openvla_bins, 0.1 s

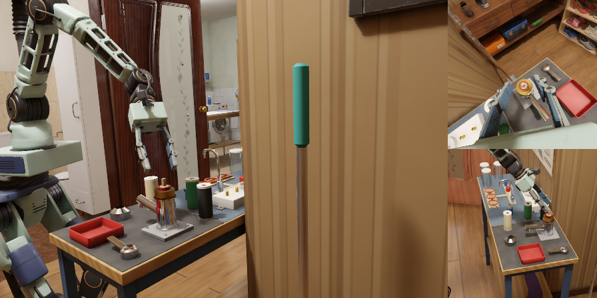R -167 36 898, 31 83 -46, -90 10 -42, 57. Camera 365, -5 -98 -17

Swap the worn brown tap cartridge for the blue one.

128 128 128 128 128 128 106
